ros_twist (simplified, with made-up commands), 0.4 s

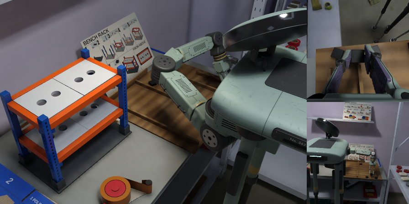R 371 -483 75, -53 6 -85, 11 99 0, 31. Base. Camera -35 839 1043, 42 -65 -63, -83 -56 2

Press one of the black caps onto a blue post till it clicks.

twist: {linear: {x: 0.001, y: 0.000, z: 0.015}, angular: {x: 0.00, y: 0.00, z: 0.00}}
gripper: {position: 0.022}
cmd_vel: {linear: {x: 0.000, y: 0.000}, angular: {z: 0.000}}
